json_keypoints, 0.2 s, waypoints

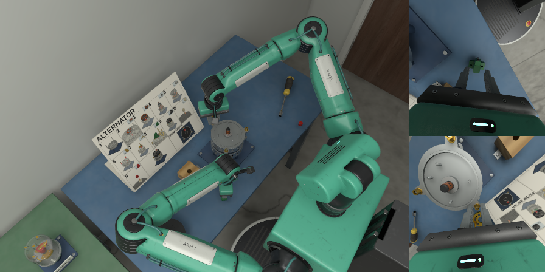R 555 -174 166, 1 0 -100, 67 75 0, 18. L 378 9 59, 0 1 -100, -61 79 1, 36. Camera 146 429 1306, 30 -40 -87, -82 -58 -2
{"right": {"points": [554.3, -173.5, 285.8, 542.8, -188.2, 165.7, 568.1, -159.8, 165.8]}, "left": {"points": [378.2, 7.9, 179.1, 361.1, 31.5, 59.3, 395.2, -12.9, 58.8]}}

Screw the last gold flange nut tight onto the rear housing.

{"right": {"points": [554.5, -173.7, 285.6, 558.8, -192.0, 165.5, 552.3, -154.6, 165.6]}, "left": {"points": [377.9, 7.9, 179.0, 361.5, 31.7, 59.2, 394.8, -13.3, 58.8]}}
